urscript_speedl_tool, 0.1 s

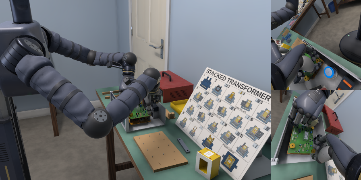R 57 499 1011, 0 100 -1, 12 1 99, 21, tips 14 28 124, 24 65 125, 6 64 125, -10 41 60, -21 39 55. L -62 502 1101, 0 100 1, 13 -1 99, 17, tips 20 -30 124, 23 -65 126, 5 -59 125, -10 -42 56, -22 -42 51. Base. Camera 1397, -1 37 93, 100 2 0

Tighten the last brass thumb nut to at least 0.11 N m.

speedl(in_tool([0.001, 0.003, -0.004, -0.04, -0.01, -1.79]), a=5) # right
rq_move(201) # right
set_thumb([0.000, 0.000, 0.000]) # right
set_index([0.000, 0.000, 0.000]) # right
set_middle([0.000, 0.000, 0.000]) # right
set_ring([0.000, 0.000, 0.000]) # right
set_little([0.000, 0.000, 0.000]) # right
speedl(in_tool([0.000, -0.002, 0.004, 0.03, 0.01, -1.75]), a=5) # left
rq_move(209) # left
set_thumb([0.000, 0.000, 0.000]) # left
set_index([0.000, 0.000, 0.000]) # left
set_middle([0.000, -0.016, 0.001]) # left
set_ring([0.002, 0.000, 0.016]) # left
set_little([-0.004, 0.000, 0.010]) # left
set_base([0.000, 0.000, 0.00])
